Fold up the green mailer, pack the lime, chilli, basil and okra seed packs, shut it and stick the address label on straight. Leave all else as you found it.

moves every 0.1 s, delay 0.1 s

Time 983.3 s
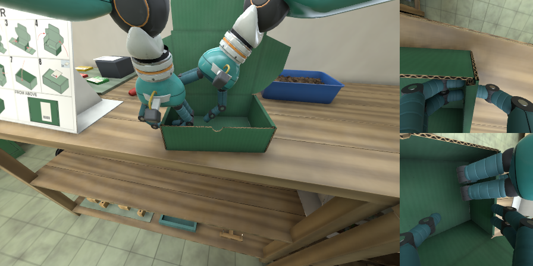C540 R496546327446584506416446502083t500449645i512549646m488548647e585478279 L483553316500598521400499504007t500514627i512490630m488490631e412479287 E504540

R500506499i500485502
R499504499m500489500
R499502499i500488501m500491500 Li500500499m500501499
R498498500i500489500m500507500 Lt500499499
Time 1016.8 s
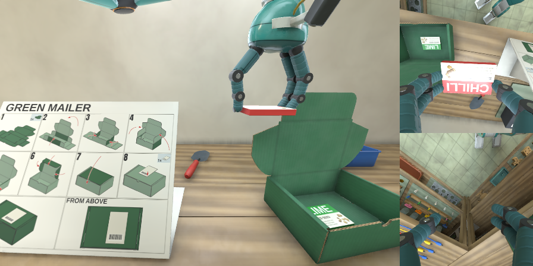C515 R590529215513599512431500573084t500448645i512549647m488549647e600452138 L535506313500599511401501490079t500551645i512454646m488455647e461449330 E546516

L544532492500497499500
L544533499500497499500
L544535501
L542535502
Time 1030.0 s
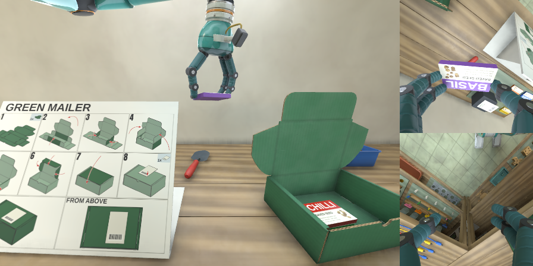C515 R590529215513599512431500573084t500448645i512549647m488549647e600452138 L511499341493598520411503454075t500549645i512453647m488459646e439450331 E546516

L531504455500510499500
L529506454499510499500
L531509457499509500500
L535514461500509500500
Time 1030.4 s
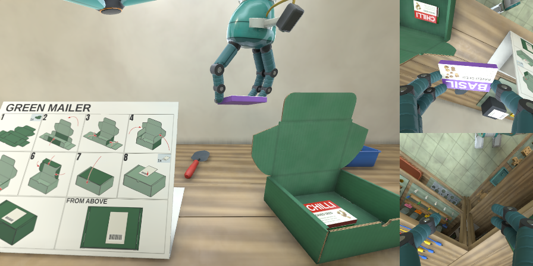C515 R590529215513599512431500573084t500448645i512549647m488549647e600452138 L525501322496598521406503467075t500549645i512453647m488459646e454449331 E546516

L540521470500510500500e543507493
L542526480500510500500e542510491
L543530489500508500500
L543532497500505499500
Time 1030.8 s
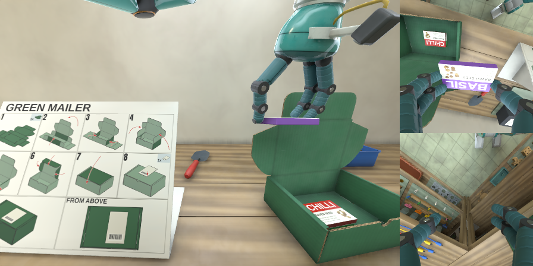C515 R590529215513599512431500573084t500448645i512549647m488549647e600452138 L542511310498598521402502481075t500549645i512453647m488459646e472452328 E546516

L543534501499503499500
L543535502
L542537502
L539538503
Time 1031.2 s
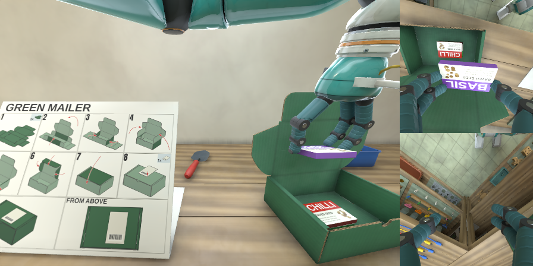C515 R590529215513599512431500573084t500448645i512549647m488549647e600452138 L561525310499598520401502484075t500549645i512453647m488459646e489461322 E546516

L532543505
L524549507e521527484
L514551506e514526488
L507549504
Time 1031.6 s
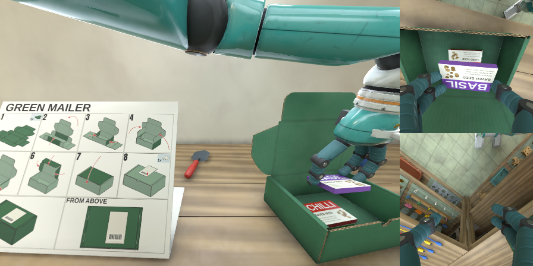C515 R590529215513599512431500573084t500448645i512549647m488549647e600452138 L573542311499598520401502484075t500549645i512453647m488459646e501473314 E546516

L503539502
L501527502
L499515501
Lt500486499
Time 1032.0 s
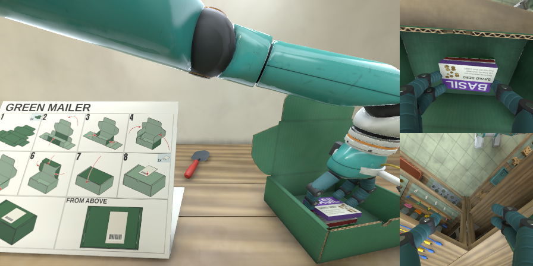C515 R590529215513599512431500573084t500448645i512549647m488549647e600452138 L575559312499598521401503484075t500549645i512453647m488459646e504483311 E546516

hold
hold
Lt500489500i500512500m500506501
Lt500496500i500504500m500502500
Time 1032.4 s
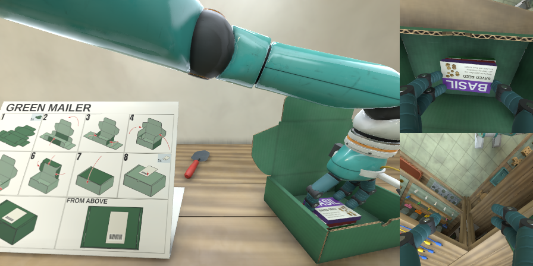C515 R590529215512599512431500573084t500448645i512549647m488549647e600452138 L575559312501598521401504485075t500549645i512453647m488459646e503483311 E546516

Lt500501500i500499500m500499500
Lt500502500i500498500m500498500
Lt500503500i500497500m500496500
Lt500504500i500496500m500495501
Lt500509500i500490500m500483501
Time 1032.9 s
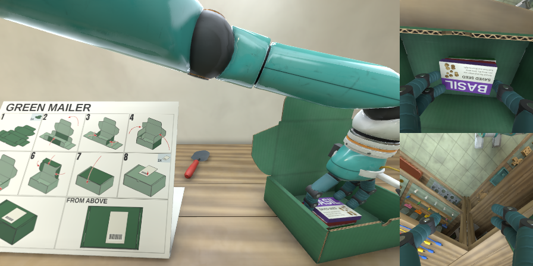C515 R590529215513599512431500573084t500448645i512549647m488549647e600452138 L575560312501598521401504485081t500552645i512450647m488457645e503483311 E546516

Lt500507500i500490500m500482501
L499501501500500501500t500503500i500491500m500483500
Li500498500m500492500
L500495500t500489500i500504500m500504500
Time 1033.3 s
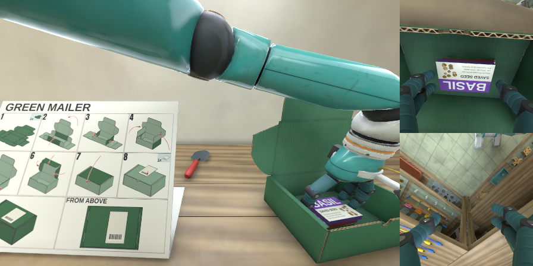C515 R590529215513599512431500573084t500448645i512549647m488549647e600452138 L575560312500598521401503485102t500558645i512439647m488439646e503483311 E546516

L499476499t500491500i500512500m500513500
L498455498t500493500i500512500
L494446496t500495500i500512500m500512500
L487448493t500499501i500503501m500504501e489466511
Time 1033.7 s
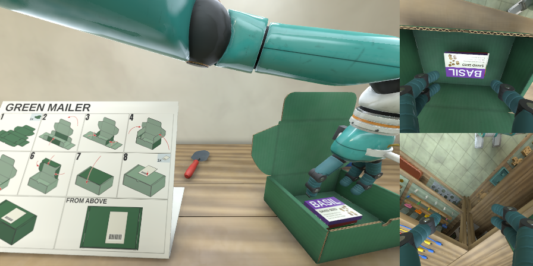C515 R590529215513598512431500573084t500448645i512549647m488549647e600452138 L574547312500598521401503485082t500549645i512449647m488449646e502478313 E546516

L476452492t500506500i500502500m500503500
L466457493t500502500i500502500m500502500
L459460496t500498500
L456463498500499501500t500494500
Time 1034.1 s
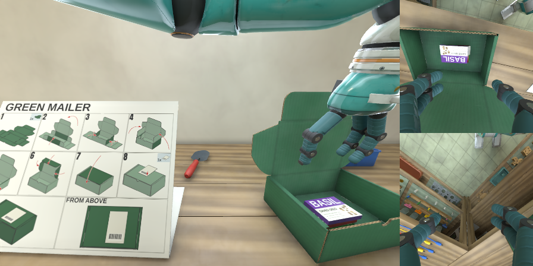C515 R590529215513599512431500573084t500448645i512549647m488549647e600452138 L563526309501598522401504485080t500551646i512453647m488454646e494464320 E546516

L455465499499495501500t500488500i500508500m500509500
L455466500498490500500t500498500i500501500m500501500
L455468506498487499500t500494500i500506500m500506500e459479511
L455469513498486499500t500503500i500497500m500497500
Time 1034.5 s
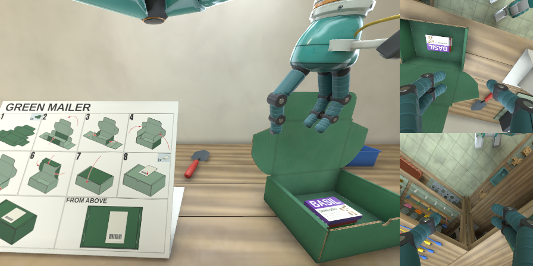C515 R590529215512599512431500573084t500448645i512549647m488549647e600452138 L543511309499598520403504476068t500543646i512458647m488458647e477455327 E546516

L458474524498486500500m500497500
L460482534498486500500
L465488542498486499500
L469492547498485499500
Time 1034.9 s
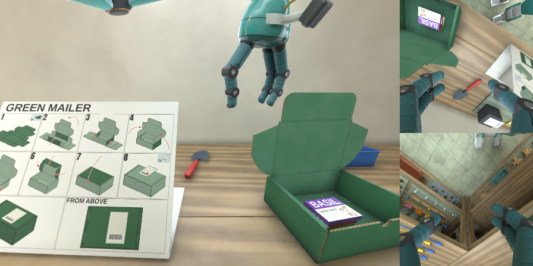C515 R590529215512599512431500573084t500448645i512549647m488549647e600452138 L527502318498598518409505459072t500545646i512456647m488456647e458449331 E546516

L470495548498486499500
L467497547498486499500e465499499
L463499542499486499500
L458501538499486499500
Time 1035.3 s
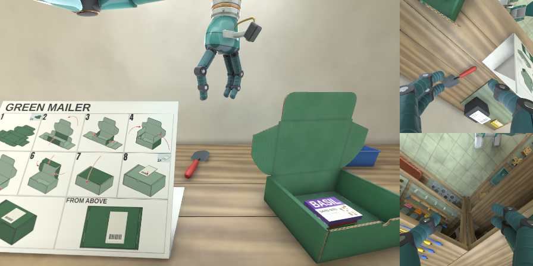C515 R590529215512599512431500573084t500448645i512549647m488549647e600451138 L511499341496599513422505438073t500545646i512455647m488455646e441449332 E546516

L454503533499486499500
L451506528499486499500
L450508525499486499500
L449508524499486498500
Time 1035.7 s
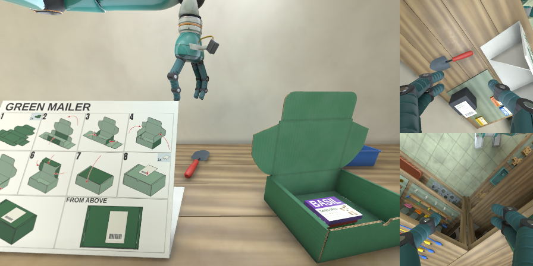C515 R590529215513599512431500573084t500448645i512549647m488549647e600452138 L491501354496599511437505423073t500545646i512455647m488455646e424450329 E546516

L448508524499486498500
L448508523498486499500
L448510520498486499500
L448511517499486499500
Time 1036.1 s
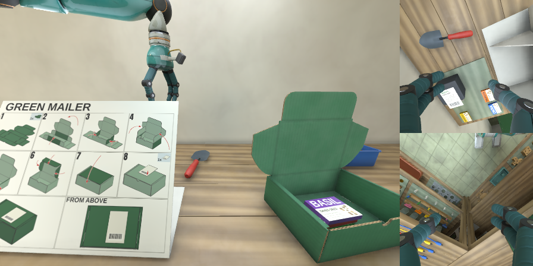C515 R590529215513599512431500573084t500448645i512549647m488549647e600452138 L469505365496600507455504411073t500545646i512455647m488455646e408451322 E546516

L447514512499486499500
L446516508498486499500
L447518502498486499500
L447520498499486498500
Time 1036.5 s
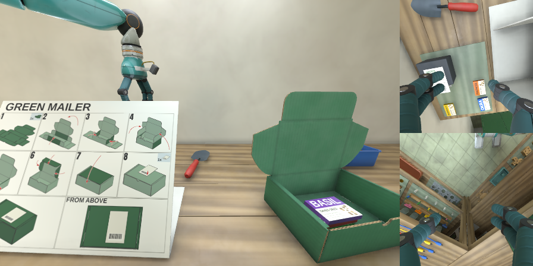C515 R590529215513599512431500573084t500448645i512549647m488549647e600452138 L445511369497600504474503403073t500545646i512455647m488455646e397449314 E546516

L446521495499486498500
L447521494499486499500e481497478
L448522494498487499500
L448522494499489499500
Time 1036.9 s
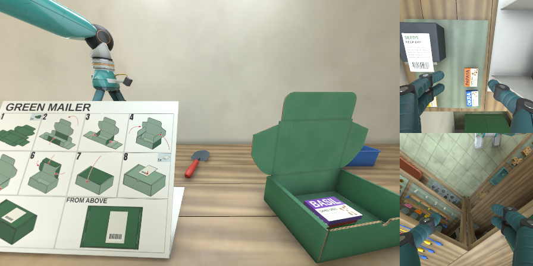C515 R590529215513598512431500573084t500448645i512549647m488549647e600452138 L422520367499600501495501400073t500545646i512455647m488455646e388447304 E546516

L447522494499493499500
L447521494
L448522493
L448522493
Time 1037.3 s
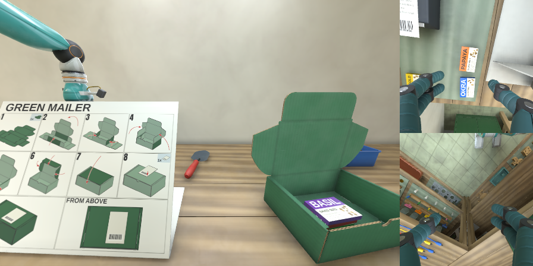C515 R590529215513599512431500573084t500448645i512549647m488549647e600452138 L400530365500600500503500400073t500545646i512455647m488455646e383446297 E546516

L449521494e495505495
L454519495
L471512497
hold
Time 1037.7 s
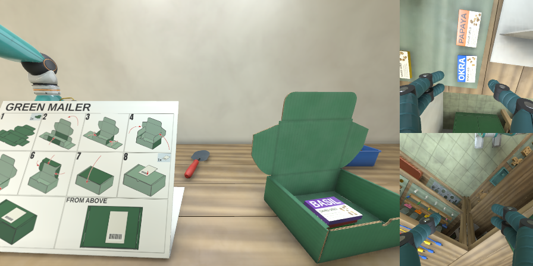C515 R590529215513599512431500573084t500448645i512549647m488549647e600452138 L379538362500600500503500400073t500545646i512455647m488455646e381447295 E546516

hold
hold
hold
hold
L500520500
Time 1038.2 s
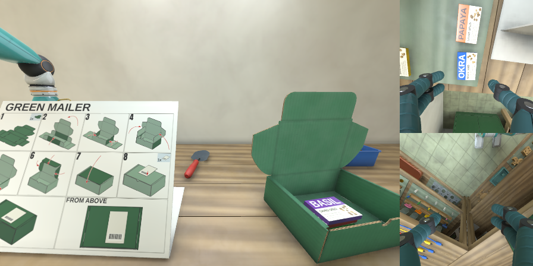C515 R590529215513599512431500573084t500448645i512549647m488549647e600452138 L378539362500600500503500400073t500545646i512455647m488455646e381447295 E546516

L500540499500499500500
L500547500t500501500
L498544500
L498536500
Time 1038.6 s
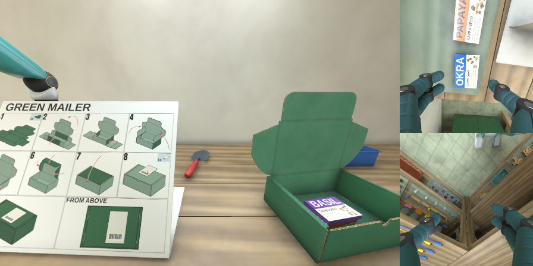C515 R590529215513599512431500573084t500448645i512549647m488549647e600452138 L378552362500600500504500400073t500546646i512455647m488455646e384450301 E546516

L499526500
L499514500
L499505500500499501500
hold
